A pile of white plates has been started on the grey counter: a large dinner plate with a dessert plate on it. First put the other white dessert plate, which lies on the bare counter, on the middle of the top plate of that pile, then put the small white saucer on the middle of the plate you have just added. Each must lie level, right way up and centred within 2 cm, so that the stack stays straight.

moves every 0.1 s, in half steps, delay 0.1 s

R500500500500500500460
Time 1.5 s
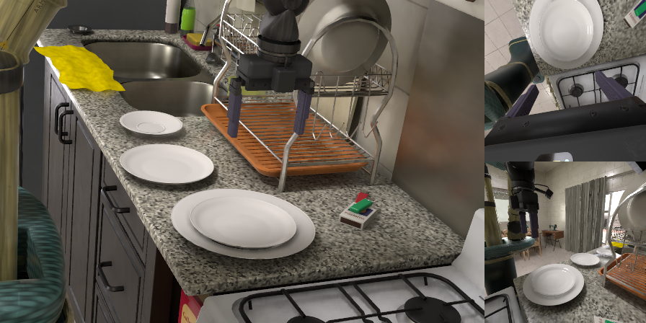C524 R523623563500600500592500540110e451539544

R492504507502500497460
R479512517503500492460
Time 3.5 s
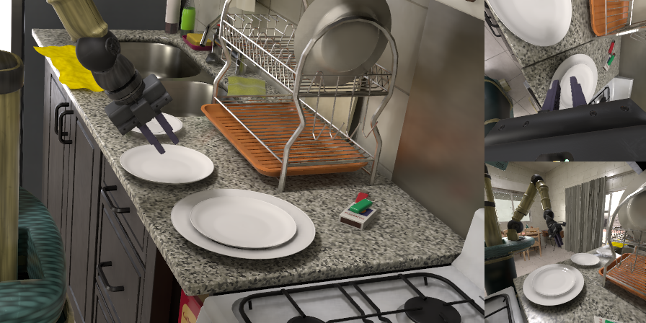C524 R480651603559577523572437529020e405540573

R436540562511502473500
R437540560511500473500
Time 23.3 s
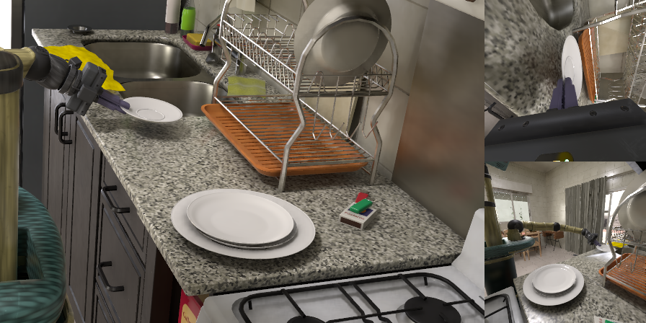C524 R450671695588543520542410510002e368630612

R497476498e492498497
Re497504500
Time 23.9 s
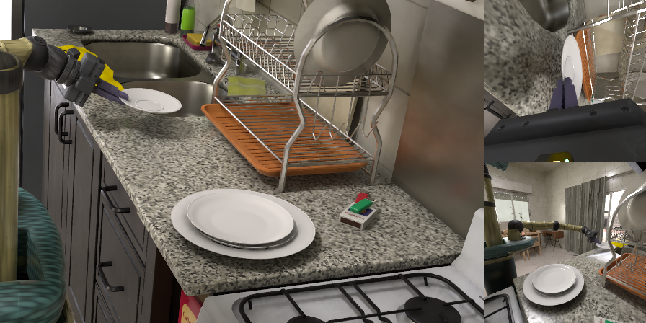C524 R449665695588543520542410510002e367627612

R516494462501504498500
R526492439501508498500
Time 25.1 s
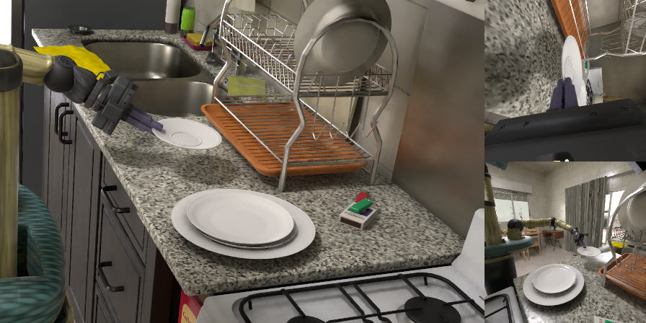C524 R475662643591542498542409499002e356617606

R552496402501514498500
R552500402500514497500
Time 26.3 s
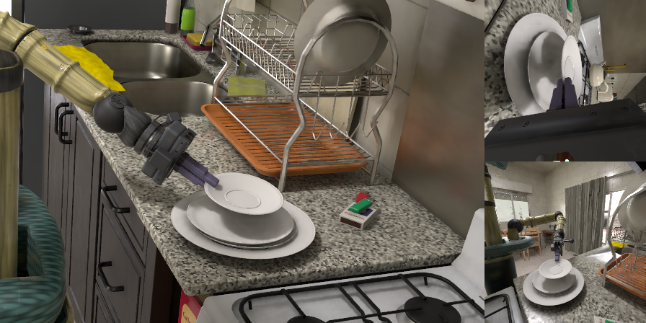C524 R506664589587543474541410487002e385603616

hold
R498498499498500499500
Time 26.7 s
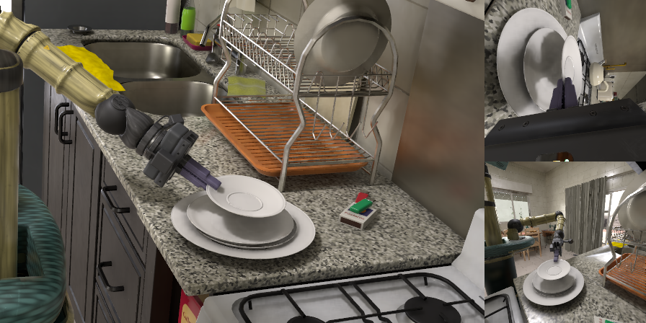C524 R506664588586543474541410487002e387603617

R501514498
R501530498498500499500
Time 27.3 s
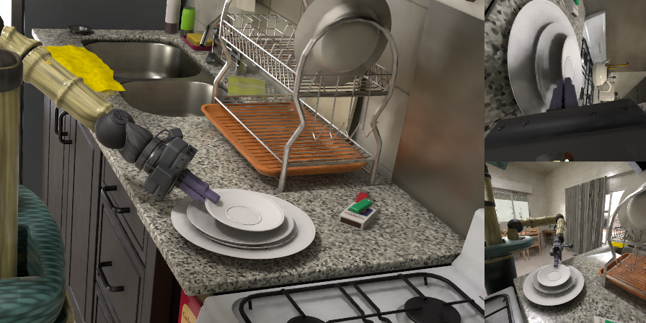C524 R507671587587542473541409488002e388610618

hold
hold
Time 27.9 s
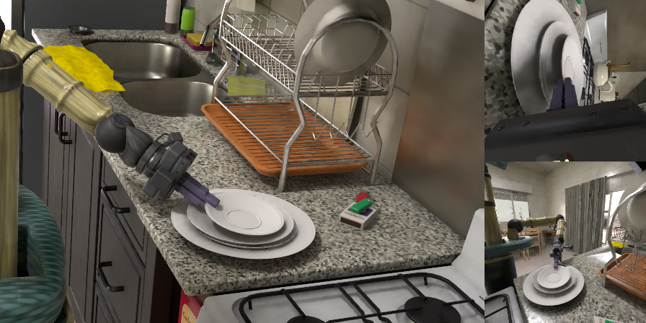C524 R507673587587543474541410488002e388611618

hold
hold
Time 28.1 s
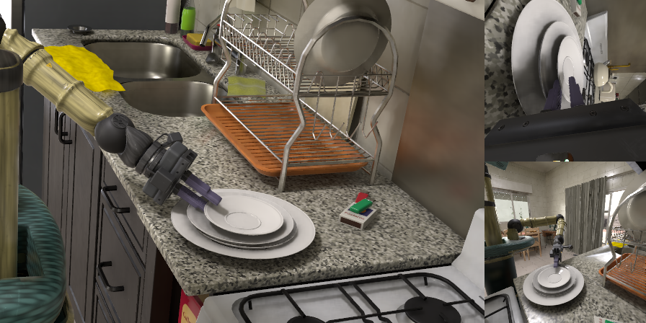C524 R507673587587543474541410488015e389611618

R498498499500502503500
R498500499503502512500
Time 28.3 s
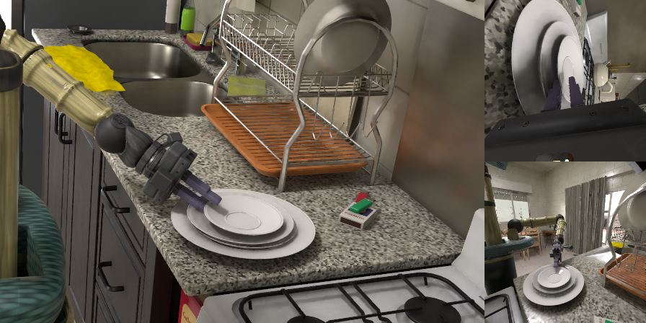C524 R507673587587543474541410488015e389611618

R498502499507500523500
R497502500510500530500
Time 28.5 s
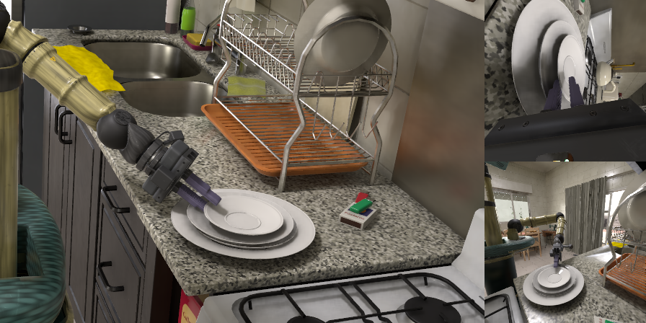C524 R507673587585546474544411487015e391606618

R492500501510500530500
R485496504506500522500
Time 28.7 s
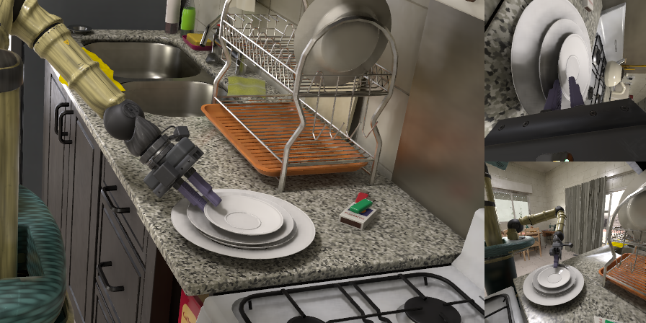C524 R506673587577559476556419483015e398594616

R481492505503500512500
R477488507
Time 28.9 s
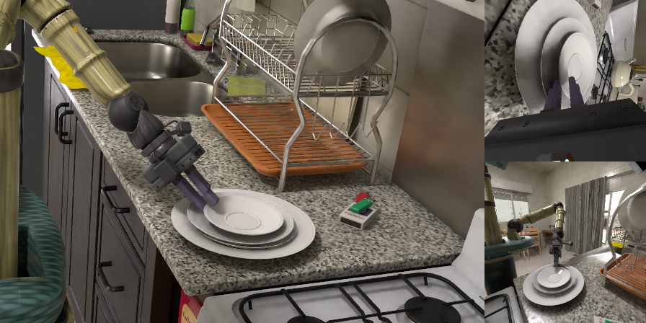C524 R504673588573564477562424482015e403584613

R474484508502500501500
R471478508502500501500
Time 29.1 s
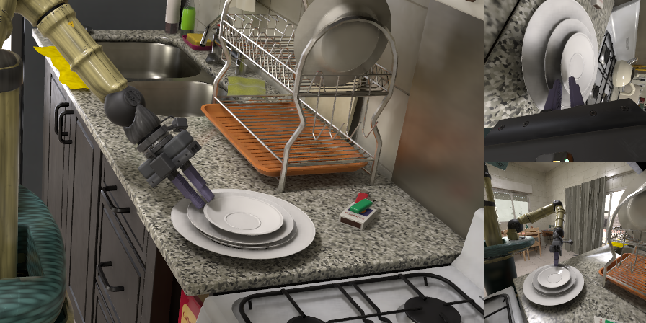C524 R502671589572565478563424482015e401582612

R470470510
R467454510498500496500
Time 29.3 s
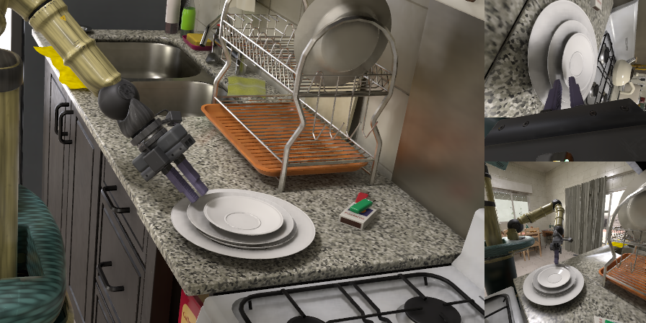C524 R498668590572566478563425481015e398580610

R464442511498500493500
R466438509497500490500e420502477
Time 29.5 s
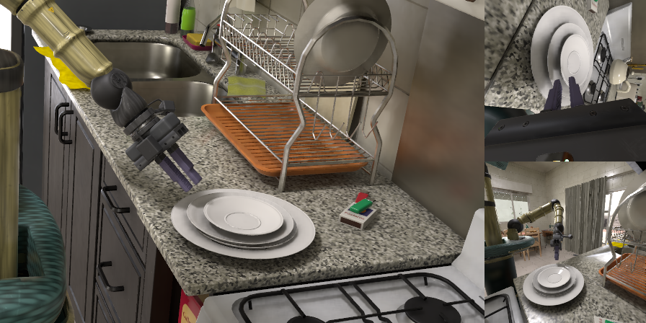C524 R495663591573564478562423482015e391578609

R474442508497500490540e429506478
R481456505498500496540e453502482
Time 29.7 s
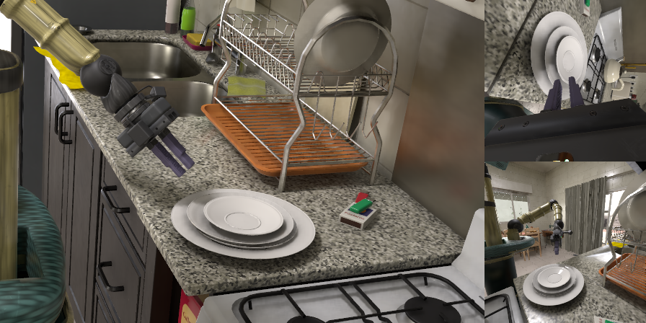C524 R491656592576562478559421483015e383577606

R490472503498502499540e476496489
R497488500500502500534e491498496
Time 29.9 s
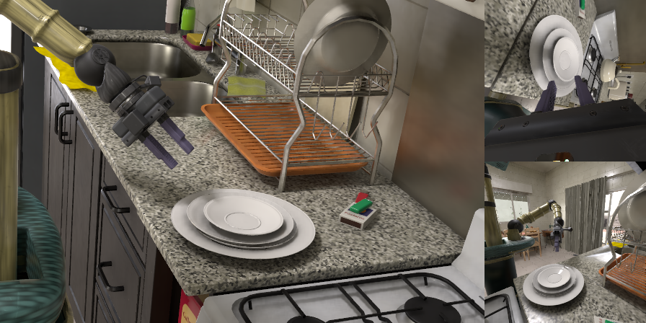C524 R489652593576561477558421483036e377577604

R500496500500500500500e496500499
Re499502502
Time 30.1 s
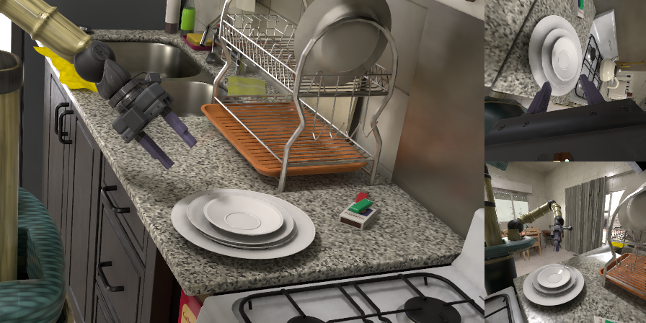C524 R489651593576561477558421483068e376577603

hold
hold
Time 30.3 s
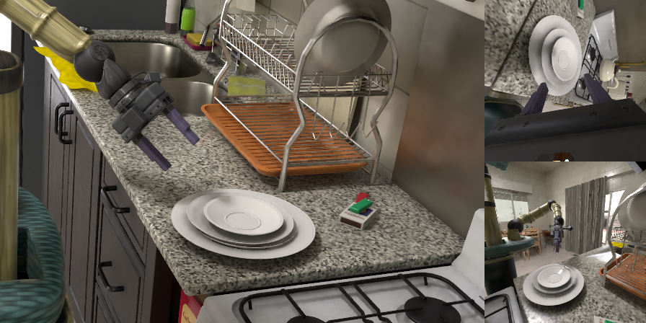C524 R489651593576561477558420483070e376577603

R500500500
hold
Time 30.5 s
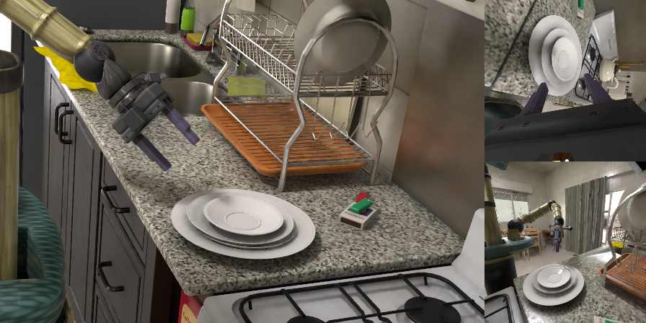C524 R489651593576561477558420483070e376577603

hold
hold
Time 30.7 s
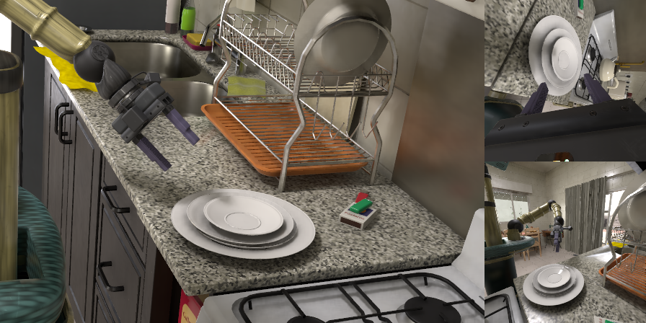C524 R489651593576561477558420483070e376577603

hold
hold
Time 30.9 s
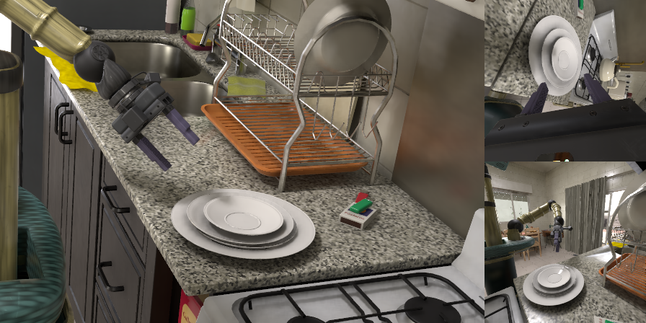C524 R489651593576561477558420483070e376577603

hold
hold
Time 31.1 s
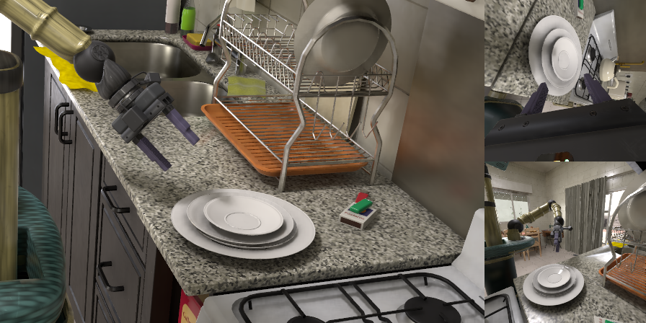C524 R489651593576561477558420483070e376577603

hold
hold
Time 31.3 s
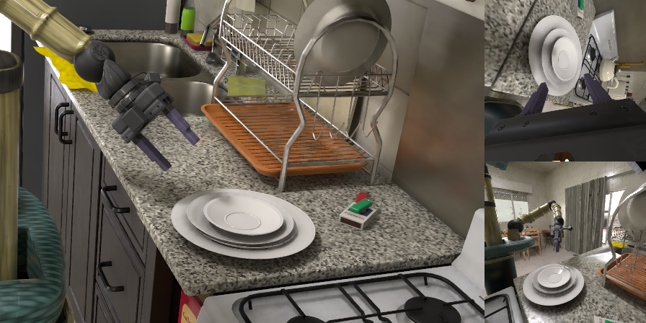C524 R489651593576561477558420483070e376577603

hold
hold
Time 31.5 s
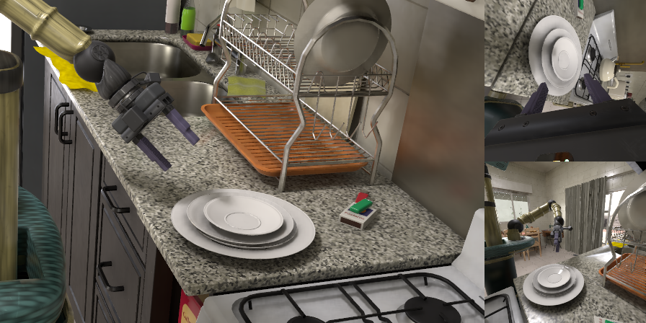C524 R489651593576561477558420483070e376577603

hold
hold
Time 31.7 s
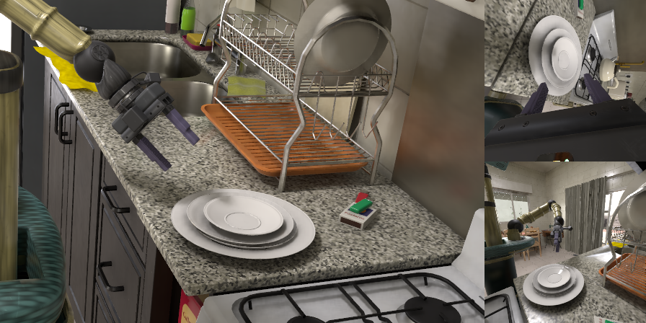C524 R489651593576561477558420483070e376577603

hold
hold
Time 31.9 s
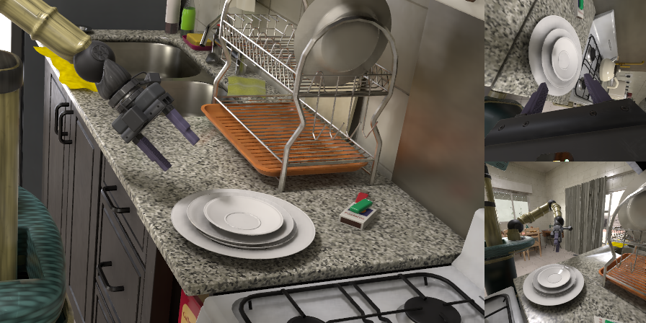C524 R489651593576561477558420483070e376577603

done
